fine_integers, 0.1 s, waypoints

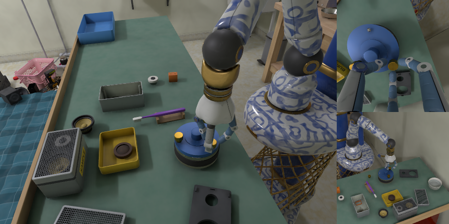R 458 136 976, 0 1 -100, -31 95 1, 31, tips 0 -23 146, 21 11 146, -20 12 147. Base. Camera 684 469 1413, -24 -72 -65, -94 35 -4
45784,13588,97552,4903,-31011,-188,3073,0,-2312,14640,2057,1135,14636,-2030,1182,14680,0,0,0

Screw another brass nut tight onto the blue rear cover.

45776,13600,97513,15400,-27455,-209,3072,0,-2252,14641,2069,1136,14631,-1889,1139,14582,-66,-18,0
